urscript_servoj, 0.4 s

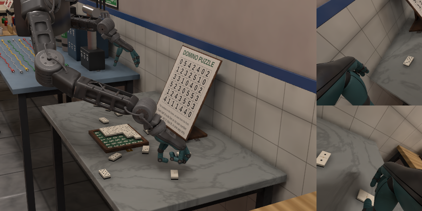R joints 22 52 -29 62 64 -39 -8, 570 -550 42, -4 0 -100, 100 -3 -4, 19, tips 17 23 107, 17 71 108, 6 43 74, -10 40 66. L joints -58 41 24 144 26 -53 26, 295 352 155, 0 0 -100, -100 0 0, 96, tips 15 12 123, 21 -106 124, 4 -106 125, -13 -107 122. Torso joints 426. Camera 586 -1941 755, -5 94 -34, 100 6 2
servoj([0.3885, 0.9100, -0.4986, 1.0773, 1.1111, -0.6762, -0.1342]) # right
rq_move(206) # right
set_thumb([0.017, 0.023, 0.107]) # right
set_index([0.017, 0.071, 0.108]) # right
set_middle([0.006, 0.043, 0.074]) # right
set_ring([-0.010, 0.040, 0.066]) # right
servoj([-1.0072, 0.7240, 0.4144, 2.5088, 0.4550, -0.9246, 0.4617]) # left
rq_move(0) # left
set_thumb([0.015, 0.012, 0.123]) # left
set_index([0.021, -0.106, 0.124]) # left
set_middle([0.004, -0.106, 0.125]) # left
set_ring([-0.013, -0.107, 0.122]) # left
set_torso([0.426])

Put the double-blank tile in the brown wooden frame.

servoj([0.5006, 0.8077, -0.4952, 0.8263, 1.2541, -0.6544, -0.4736]) # right
set_thumb([0.016, 0.024, 0.106]) # right
set_index([0.016, 0.071, 0.108]) # right
set_ring([-0.010, 0.040, 0.065]) # right
servoj([-1.0072, 0.7244, 0.4148, 2.5085, 0.4566, -0.9244, 0.4616]) # left
